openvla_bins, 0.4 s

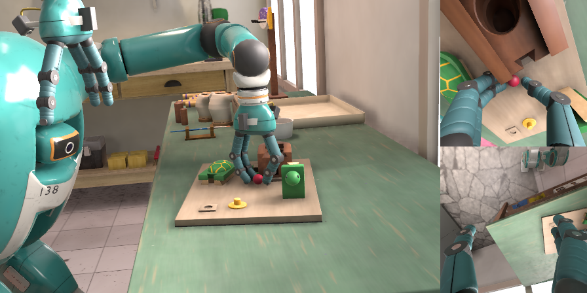R -206 -60 775, 8 97 23, 28 -24 93, 126, tips 0 -75 146, 12 74 147, -12 74 147. L 76 58 1084, 8 97 23, 75 9 -65, 24, tips 0 21 146, 12 -20 146, -12 -20 147. Base. Camera 1122, -8 -97 -23

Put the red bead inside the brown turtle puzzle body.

128 128 128 128 128 128 255 128 128 128 128 128 128 128 128 128 128 129 127 128 128 128 44 128 126 128 128 130 128 128 130 128 128 128 128
